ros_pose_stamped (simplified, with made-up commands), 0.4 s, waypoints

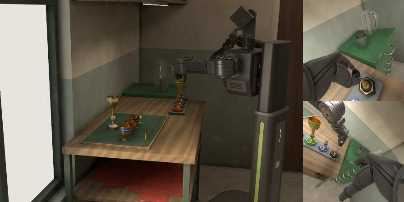R 441 -340 1029, 0 0 -100, 97 26 0, 81, tips 13 -10 103, 18 89 104, 3 90 105, -11 90 102, -24 88 86. L 614 -179 911, 1 -29 -96, -100 -4 0, 10, tips 13 -24 104, 13 -55 105, 5 -38 52, -9 -35 47, -18 -35 43. Base. Camera -925 1950 1394, 63 -74 -23, -76 -65 1
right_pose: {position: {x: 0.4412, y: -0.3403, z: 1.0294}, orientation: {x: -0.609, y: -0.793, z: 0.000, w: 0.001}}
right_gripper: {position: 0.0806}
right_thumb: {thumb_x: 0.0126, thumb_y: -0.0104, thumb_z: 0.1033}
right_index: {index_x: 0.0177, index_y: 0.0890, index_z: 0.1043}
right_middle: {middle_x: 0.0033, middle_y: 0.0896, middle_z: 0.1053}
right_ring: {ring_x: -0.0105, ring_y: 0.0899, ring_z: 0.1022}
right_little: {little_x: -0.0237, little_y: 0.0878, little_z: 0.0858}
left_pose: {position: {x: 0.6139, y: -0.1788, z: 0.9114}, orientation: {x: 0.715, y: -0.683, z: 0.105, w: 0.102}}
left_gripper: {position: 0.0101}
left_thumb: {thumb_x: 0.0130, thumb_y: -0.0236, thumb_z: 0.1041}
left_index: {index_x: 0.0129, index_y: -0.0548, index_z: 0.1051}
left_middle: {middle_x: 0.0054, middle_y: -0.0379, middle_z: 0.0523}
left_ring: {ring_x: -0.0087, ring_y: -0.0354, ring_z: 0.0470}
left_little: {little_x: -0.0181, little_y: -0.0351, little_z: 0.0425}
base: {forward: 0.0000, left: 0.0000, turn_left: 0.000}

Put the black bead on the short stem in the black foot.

right_thumb: {thumb_x: 0.0125, thumb_y: -0.0103, thumb_z: 0.1033}
left_pose: {position: {x: 0.6142, y: -0.1827, z: 0.9028}, orientation: {x: 0.715, y: -0.684, z: 0.105, w: 0.102}}
left_gripper: {position: 0.0000}
left_thumb: {thumb_x: 0.0137, thumb_y: -0.0377, thumb_z: 0.0997}
left_index: {index_x: 0.0147, index_y: -0.0415, index_z: 0.1004}
left_middle: {middle_x: 0.0054, middle_y: -0.0379, middle_z: 0.0522}
left_ring: {ring_x: -0.0089, ring_y: -0.0356, ring_z: 0.0468}
left_little: {little_x: -0.0178, little_y: -0.0351, little_z: 0.0425}
base: {forward: 0.0000, left: -0.0002, turn_left: 0.000}
